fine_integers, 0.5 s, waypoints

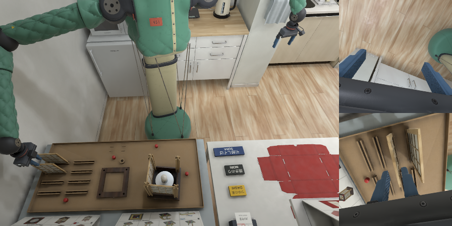R 562 -820 207, 0 0 -100, -98 21 0, 24. L 149 846 318, 0 0 -100, 0 -100 0, 110. Base. Camera 1086 -187 1146, -56 11 -82, 24 97 -3
56151,-82001,20683,19702,-24468,-69,2381,14904,84582,31776,31408,-9,-36,11000,0,0,0

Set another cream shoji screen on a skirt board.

56209,-82273,15945,19656,-24531,-4,2381,14921,84611,31746,31399,-9,-33,11000,0,-1,-1
